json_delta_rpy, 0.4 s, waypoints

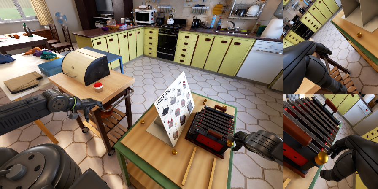R 603 -140 132, 3 1 -100, 100 1 3, 36, tips 13 15 104, 20 64 105, 6 63 105, -8 35 54, -19 34 48. L 303 480 214, 10 -1 -99, -99 0 -10, 77, tips 13 5 104, 20 -84 105, 5 -84 105, -9 -34 55, -18 -33 50. Base. Head 36 38. Camera 122 52 655, 63 46 -62, 59 -81 0

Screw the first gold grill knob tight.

{"right": {"position": {"x": -2.7, "y": 37.6, "z": 0.0}, "rotation": {"roll": 0.0, "pitch": -0.3, "yaw": 0.1}, "thumb": {"thumb_x": 0.1, "thumb_y": -0.6, "thumb_z": 0.0}, "index": {"index_x": 0.0, "index_y": -0.7, "index_z": 0.0}, "middle": {"middle_x": 0.0, "middle_y": 0.1, "middle_z": 0.0}, "ring": {"ring_x": 0.0, "ring_y": -0.5, "ring_z": 0.9}, "little": {"little_x": 1.0, "little_y": -0.9, "little_z": 2.5}}, "left": {"position": {"x": 0.4, "y": 0.1, "z": -0.1}, "thumb": {"thumb_x": 0.1, "thumb_y": -0.5, "thumb_z": 0.0}, "middle": {"middle_x": -0.1, "middle_y": -0.5, "middle_z": -0.1}, "ring": {"ring_x": -0.1, "ring_y": 0.0, "ring_z": 0.0}, "little": {"little_x": 0.2, "little_y": 0.0, "little_z": 0.1}}, "base": {"forward": 0.1, "left": -0.1, "turn_left": 0.0}, "head": {"pan": -0.2, "tilt": 0.1}}
